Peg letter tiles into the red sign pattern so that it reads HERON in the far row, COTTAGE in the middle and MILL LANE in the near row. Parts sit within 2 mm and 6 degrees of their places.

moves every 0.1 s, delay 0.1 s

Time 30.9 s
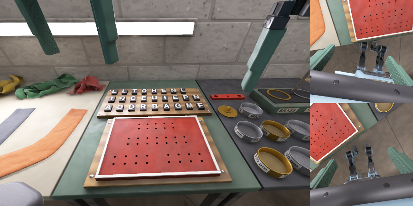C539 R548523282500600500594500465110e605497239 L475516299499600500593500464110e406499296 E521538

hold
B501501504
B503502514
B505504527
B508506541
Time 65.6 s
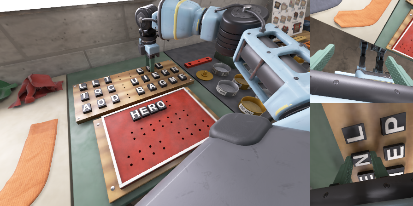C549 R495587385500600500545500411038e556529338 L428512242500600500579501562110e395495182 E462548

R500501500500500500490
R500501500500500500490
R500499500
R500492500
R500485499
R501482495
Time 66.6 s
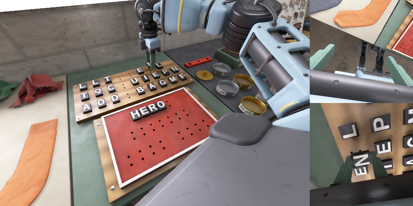C549 R496579380500600500545500411037e561525338 L428512242500600500579501562110e395495182 E462548

R514493456
R515497454499500500500e533496495
R515499454e530496494
R515500453e527498494
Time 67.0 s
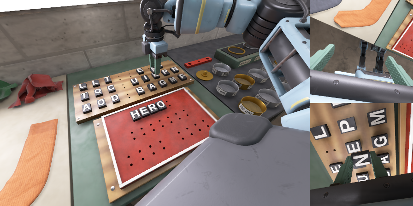C549 R501576365500600501545501411037e575523336 L428512242500600500579500562110e395495182 E462548

R515500453499500500500e524499494
R514499453
R514500454
R513503458
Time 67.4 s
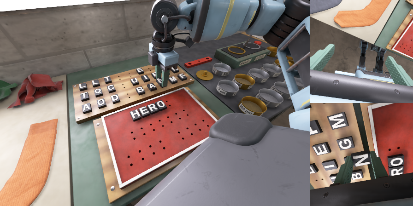C549 R509575343500600501545501411037e586522334 L428512242500600500579500562110e395495182 E462548

R511506465499500500500
R508508474
R505508483
R502505492
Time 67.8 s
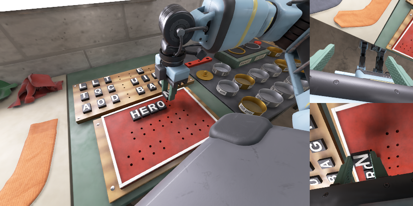C549 R514578328500600501545501411037e592524332 L428512242500600500579500562110e395495182 E462548

hold
R500500500
hold
R500501500
R501504500
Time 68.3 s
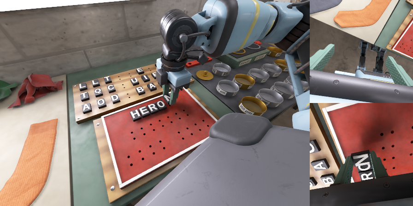C549 R515579326500600500545500411037e592524332 L428512242500600500579501562110e395495182 E462548

R501507501
R501508501e500501500
R500508500e500499500
R500508500
